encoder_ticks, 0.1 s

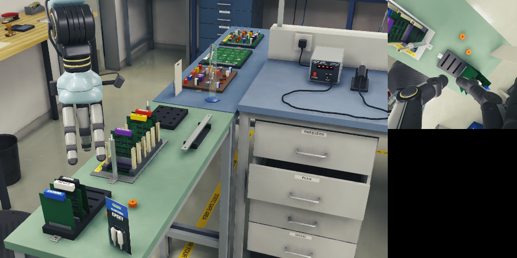R joints 16 32 -46 122 34 36 13, 371 -451 927, -1 -7 -100, -14 -99 8, 15, tips 0 -21 176, 30 125 157, 0 17 178, -30 123 159. Torso joints 485. Camera 258 -1472 1470, 32 83 -46, 93 -36 0
2234,2408,1530,3441,2435,2454,2197,15,0,-21,176,30,125,157,0,17,178,-30,123,159,485

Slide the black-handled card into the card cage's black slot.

2239,2454,1476,3417,2482,2494,2360,15,0,-21,176,30,124,157,0,18,178,-30,125,156,485
